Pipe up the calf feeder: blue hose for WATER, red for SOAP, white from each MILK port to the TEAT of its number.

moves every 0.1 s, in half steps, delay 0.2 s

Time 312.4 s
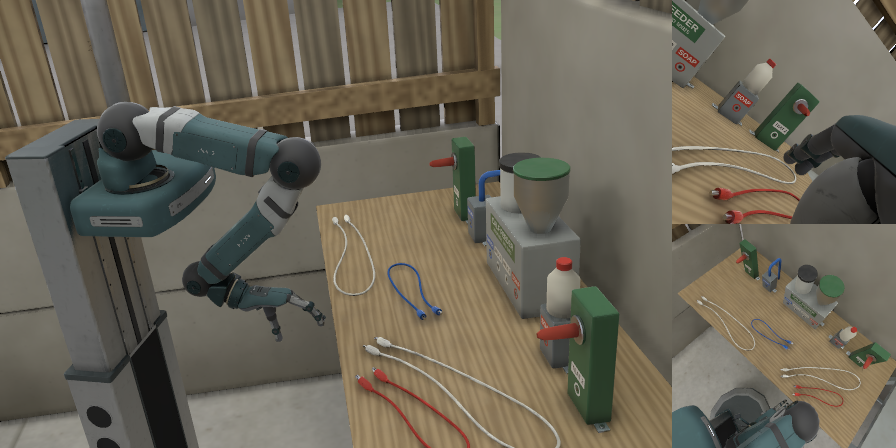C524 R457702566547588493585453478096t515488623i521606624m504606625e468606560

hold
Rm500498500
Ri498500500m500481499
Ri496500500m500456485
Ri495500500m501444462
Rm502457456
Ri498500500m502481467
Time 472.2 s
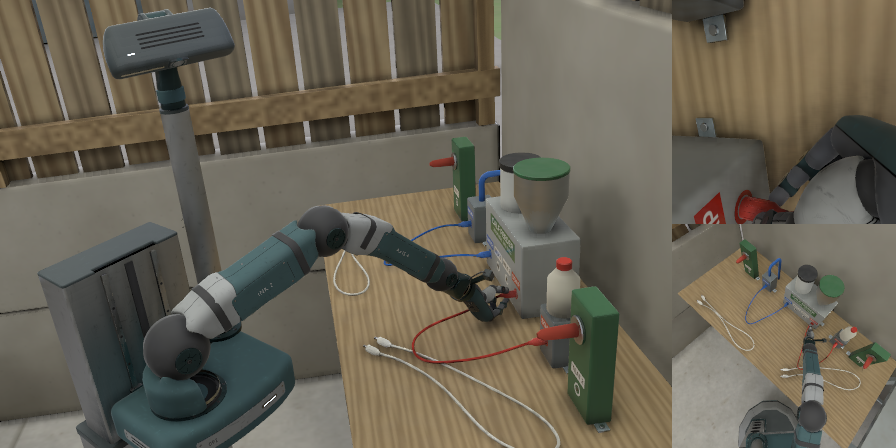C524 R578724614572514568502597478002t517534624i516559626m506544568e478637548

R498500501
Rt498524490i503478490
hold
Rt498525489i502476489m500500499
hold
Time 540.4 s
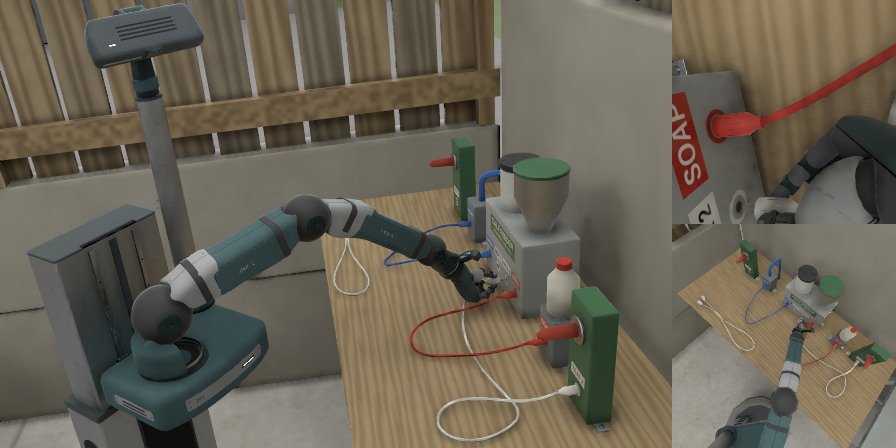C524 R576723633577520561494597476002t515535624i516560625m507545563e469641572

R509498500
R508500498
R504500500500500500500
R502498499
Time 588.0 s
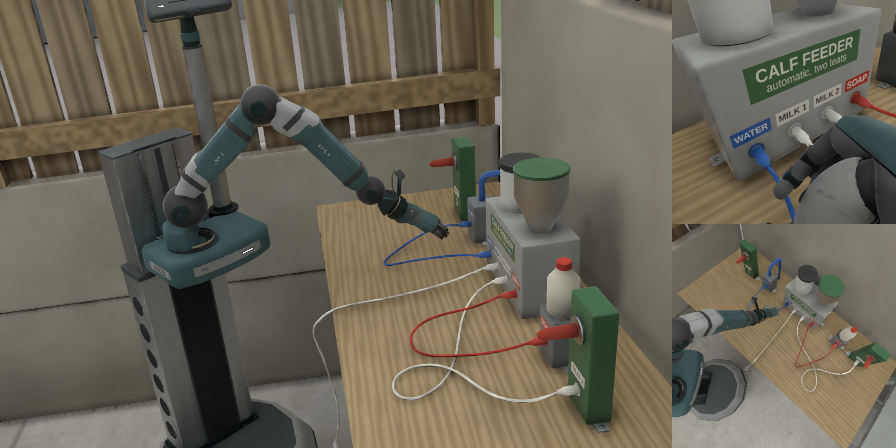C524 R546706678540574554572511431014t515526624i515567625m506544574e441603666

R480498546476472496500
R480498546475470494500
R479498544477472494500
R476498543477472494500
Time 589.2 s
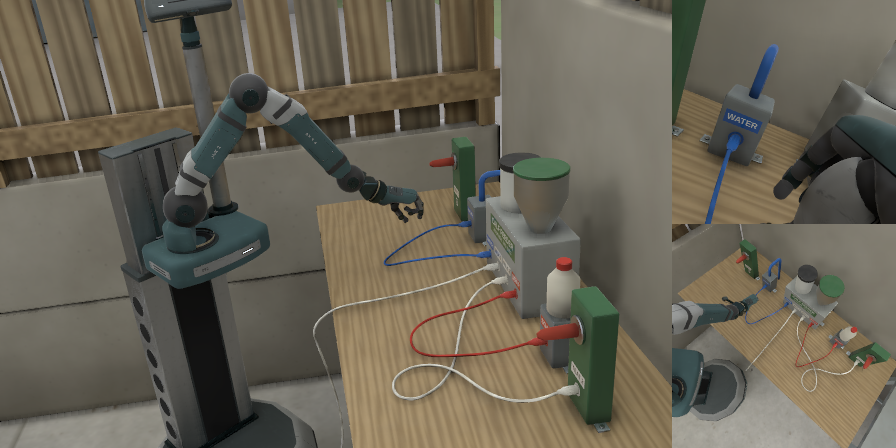C524 R531705704526593527597476492014t515526624i515567625m506544574e433598676

R472500538476472492500
R470498539475472490500
R469498537477474489500
R468500536477474489500
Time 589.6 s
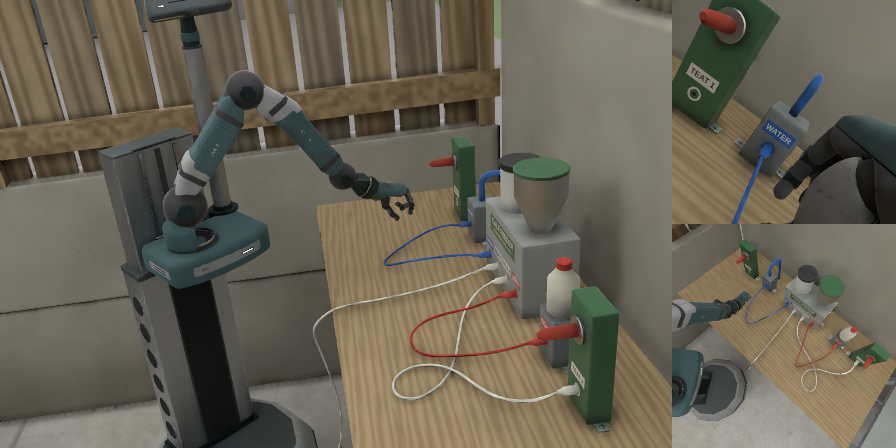C524 R524705712529595515593469520014t515526624i515567625m506544574e430596679

R470500535477474489500
R468500534477474489500
R468500534479474488500
R468500534479474488500
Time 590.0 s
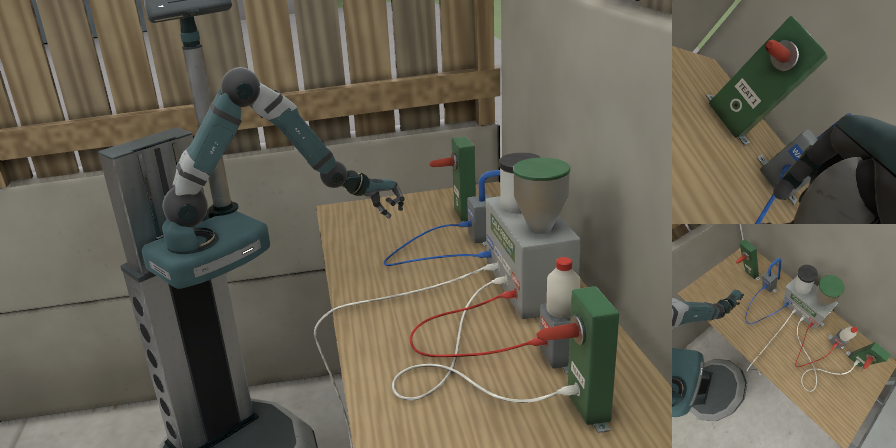C524 R517705719535594504584467544014t515526624i515567625m506544574e427595681

R468500534478474486500
R466502530478474486500
R466500530478474486500
R464500531478474486500
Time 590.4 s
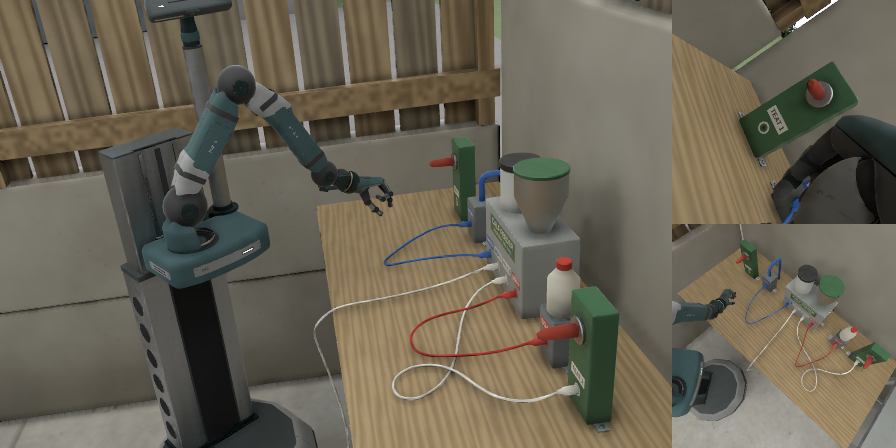C524 R512705724543590497572467562014t515526624i515567625m506544574e425594684

R465502528477474485500
R464502527477474485500
R464502527479474484500
R464502527479474484500
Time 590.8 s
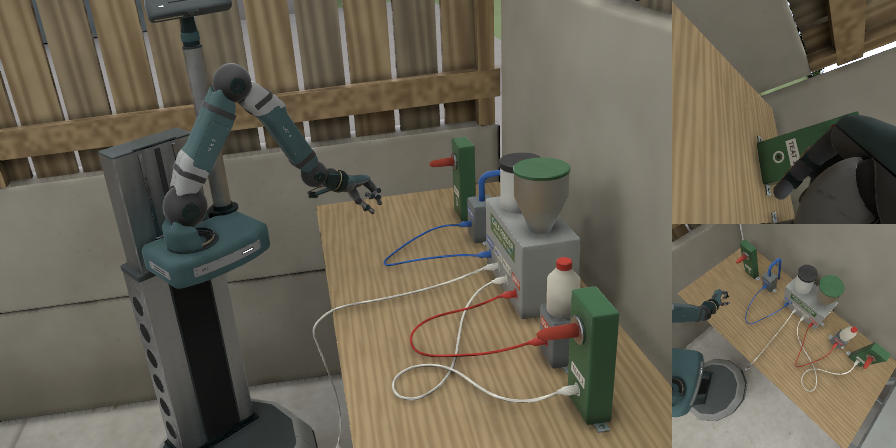C524 R505705730554583492554473580014t515526624i515567625m506544574e422593686

R463502525479476484500
R462502523479476484500
R464500522480476483500
R468502520481478485500
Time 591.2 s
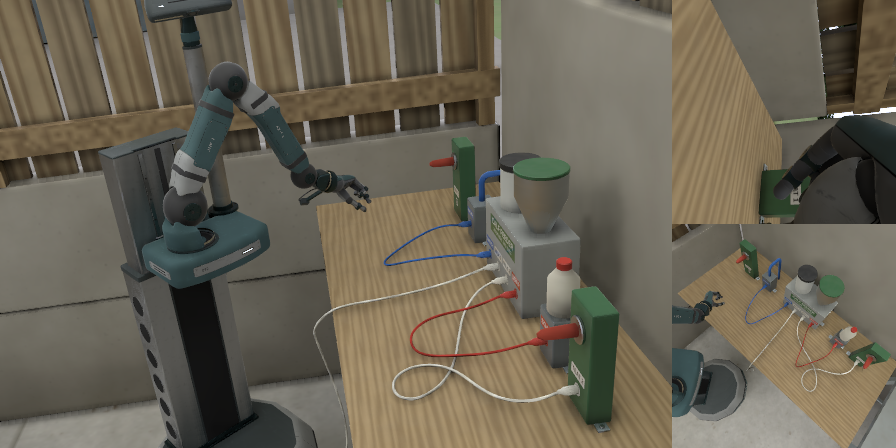C524 R497705735566574490534481592014t515526624i515567625m506544574e419592689

R471502519484480486500
R474502515487484487500
R485500510492490493500
R495500503
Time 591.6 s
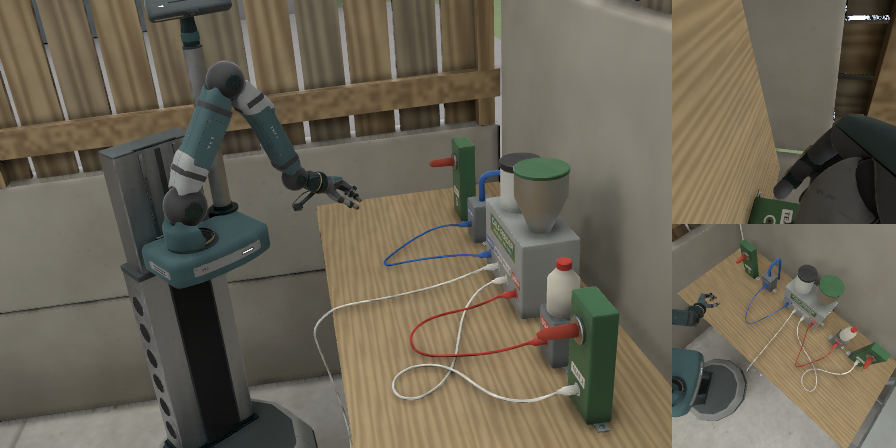C524 R491705739576564493517491598014t515526624i515567625m506544574e417592691

hold
R500500500500500500500
hold
B500500499
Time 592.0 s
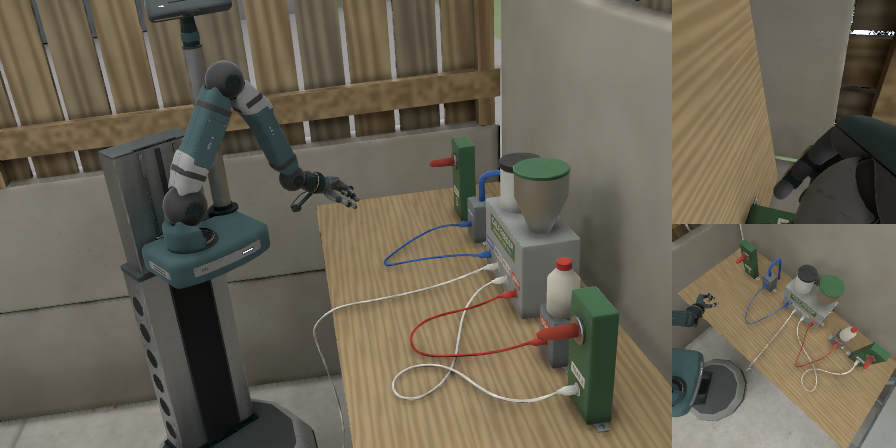C524 R491705739576564493517491598014t515526624i515567625m506544574e417592691

B500500493
B500500481
B500500468
R499500498 B500500458
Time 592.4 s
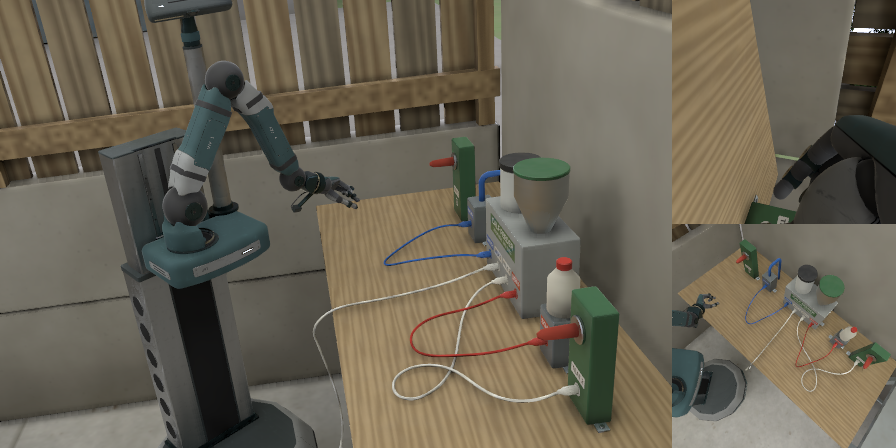C524 R492705736576564491519491598014t515526624i515567625m506544574e417592690

R499500498 B500500449
R499500498 B500500440
R501500497 B500500432
B500500427
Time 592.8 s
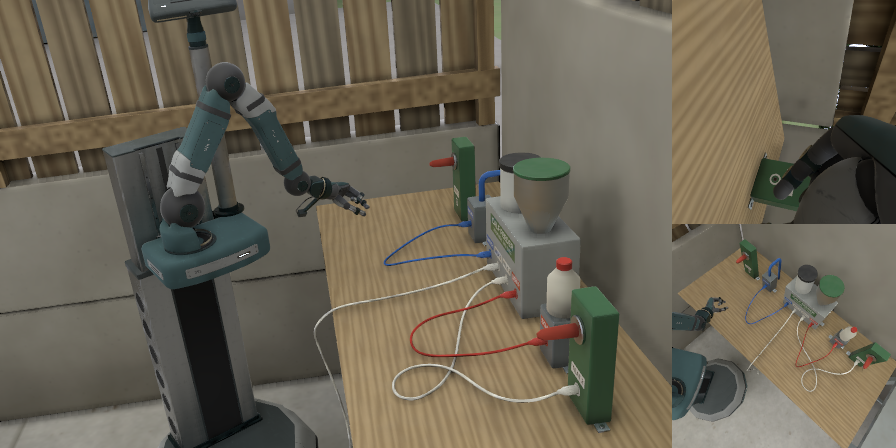C524 R500705717574564479534491594014t515526624i515567625m506544574e419592683

B500500424
B500500422
B500500422
B500500423
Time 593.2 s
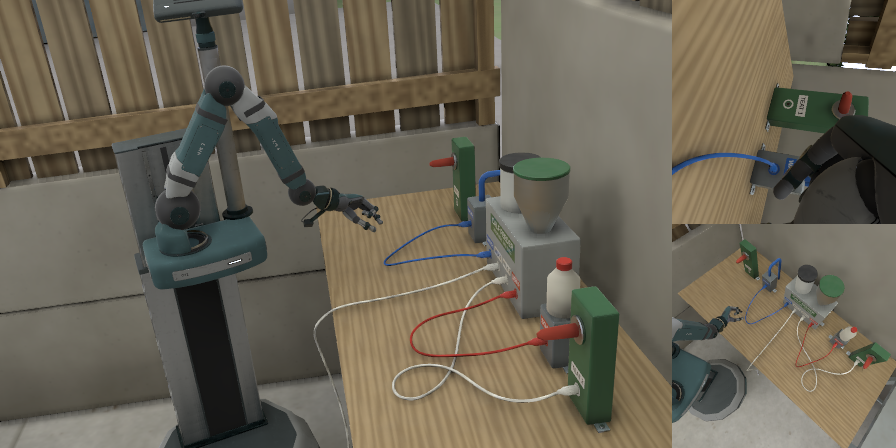C524 R506705688567564463554491584014t515526624i515567625m506544574e419592672

B500500428
B500500433
B500500440
B500500449
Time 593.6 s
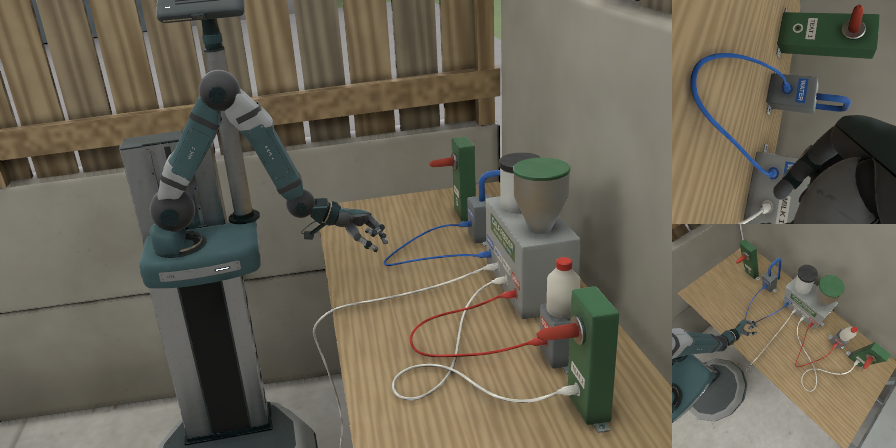C524 R505705658557564449571491570014t515526624i515567625m506544574e417592662

B500500459
B500500470
B500500481
R501500502 B501500492
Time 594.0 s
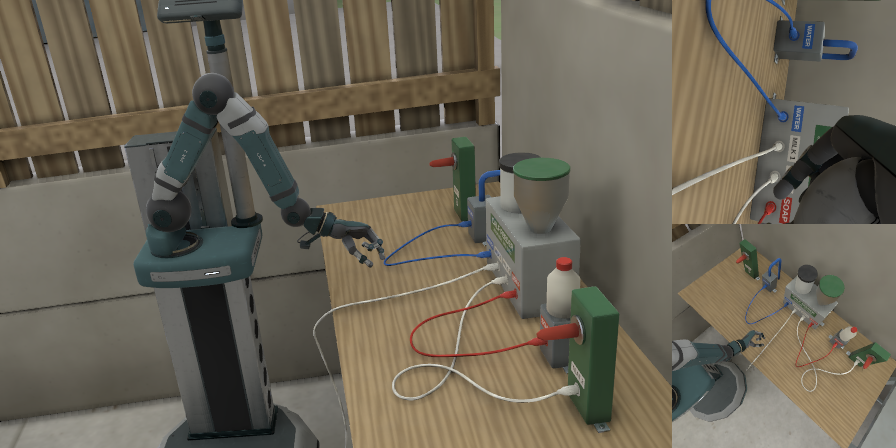C524 R502705641550564442580491560014t515526624i515567625m506544574e415592656

B505500499
B512500501
R499500498 B521500500
B530500499
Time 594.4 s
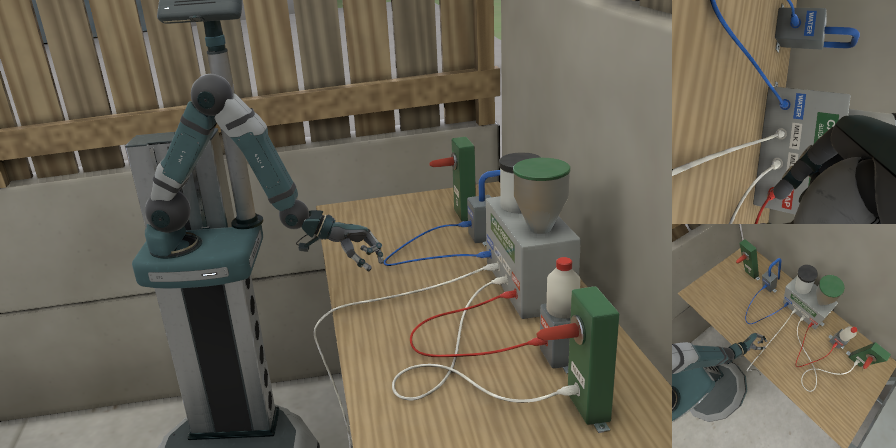C524 R501705636550564441580491559014t515526624i515567625m506544574e415592653

B539500499
B546500499
B552500499
B558500499
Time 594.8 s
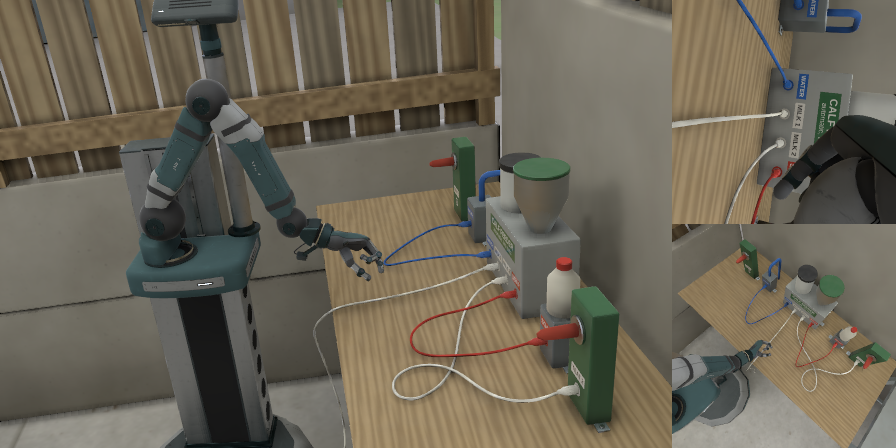C524 R500705621550564441581491559014t515526624i515567625m506544574e414592637

B563500499
B566500499
B569500499
B570500499
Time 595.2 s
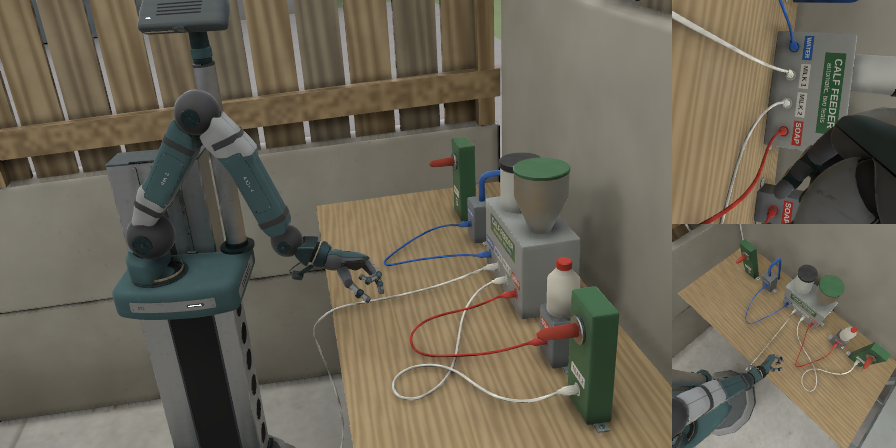C524 R498705590549564441581491558014t515526624i515567625m506544574e412592610

B569500499
B568500499
B566500499
B563500499
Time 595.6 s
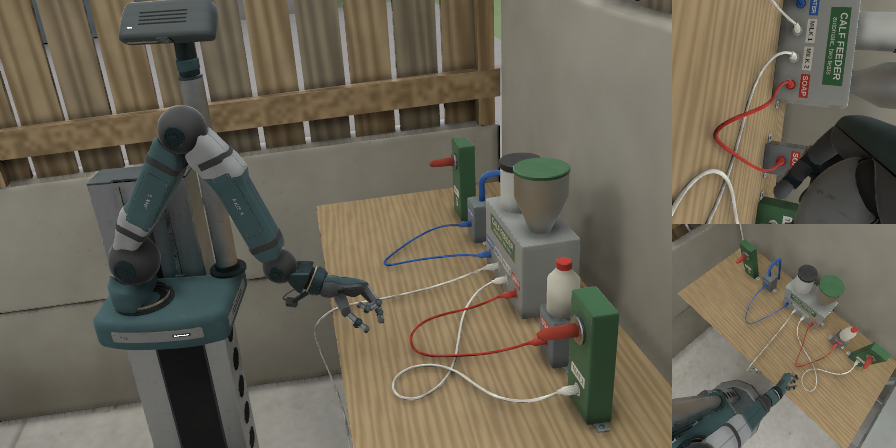C524 R497705559549564441581491558014t515526624i515567625m506544574e410592580

B558500499
B552500499
R499498503 B546500499
B538500499
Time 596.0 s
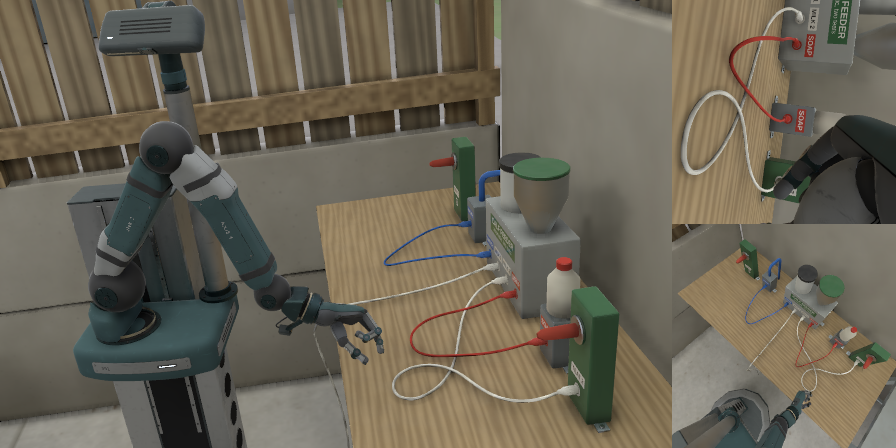C524 R495705537549564441581491558014t515526624i515567625m506544574e409592554

B530500499
B521500500
B513500500
B505500501
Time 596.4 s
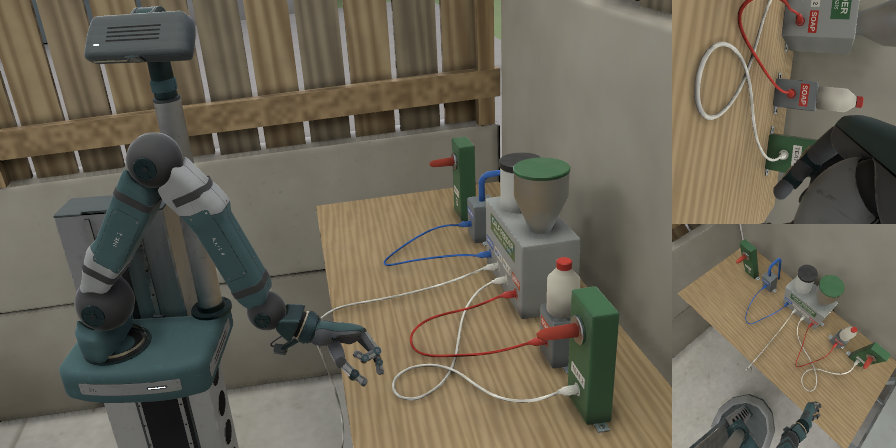C524 R494705523549564441581491558014t515526624i515567625m506544574e408592541

B500500507
B499500518
B500500531
R500500500 B500500541
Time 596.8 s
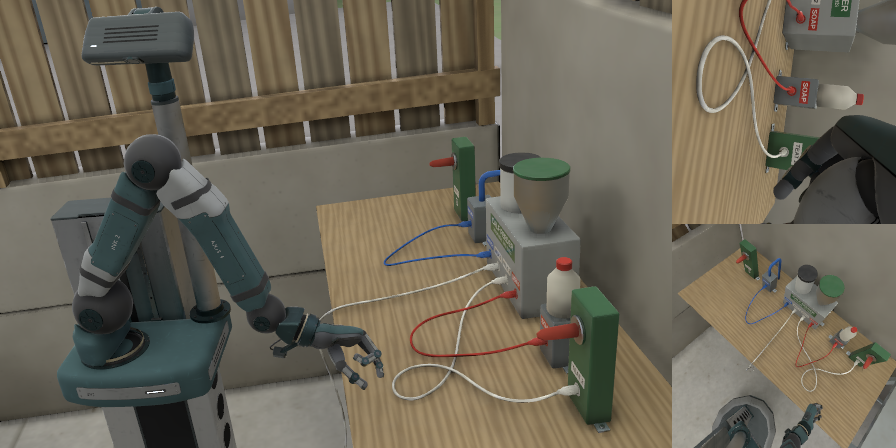C524 R495705525550564442580491560014t515526624i515567625m506544574e408592540

B500500550
B500500559
R501500502 B500500566
B500500570
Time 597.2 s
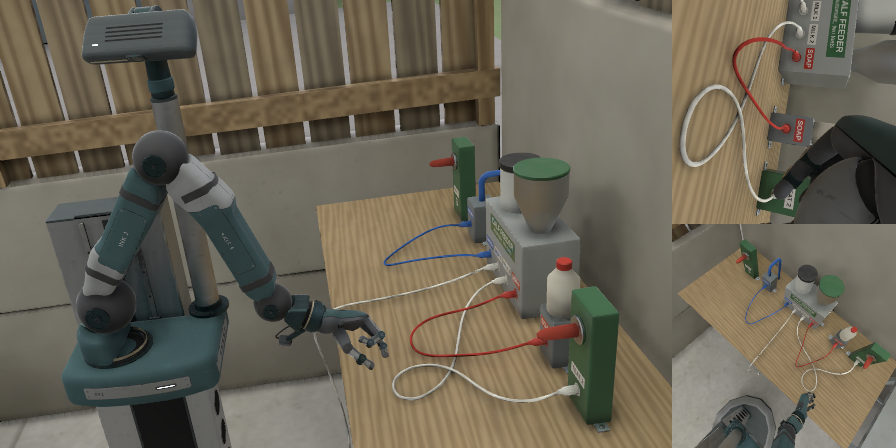C524 R499705548559564452568491572014t515526624i515567625m506544574e411592547

B500500575
R498500501 B500500578
B500500579
B500500579
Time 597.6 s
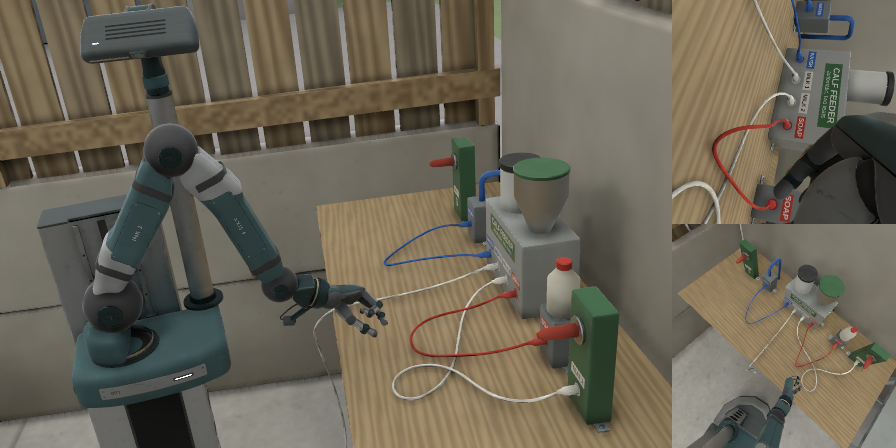C524 R499705578569564466550491586014t515526624i515567625m506544574e413592557

B500500576
B500500572
B500500566
B500500559
